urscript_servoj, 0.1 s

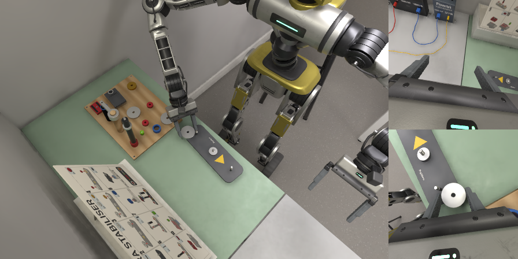R joints 67 53 -105 104 -107 31 -11, 420 -142 17, 22 48 -85, 91 -42 0, 57. L joints -22 68 30 128 -119 66 21, 429 383 245, 69 -6 -72, -10 -99 -1, 110. Torso joints 471. Base. Camera 824 224 1004, -38 -31 -87, -64 77 1
servoj([1.1702, 0.9235, -1.8270, 1.8145, -1.8671, 0.5359, -0.1921]) # right
rq_move(123) # right
servoj([-0.3763, 1.1915, 0.5168, 2.2347, -2.0697, 1.1572, 0.3724]) # left
rq_move(0) # left
set_torso([0.471])
set_base([0.000, 0.000, 0.0000])

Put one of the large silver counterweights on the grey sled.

servoj([1.2173, 0.9570, -1.8015, 1.8810, -1.8493, 0.5955, -0.1721]) # right
rq_move(148) # right
servoj([-0.3767, 1.1907, 0.5175, 2.2348, -2.0696, 1.1574, 0.3717]) # left
set_base([0.000, 0.000, -0.0001])
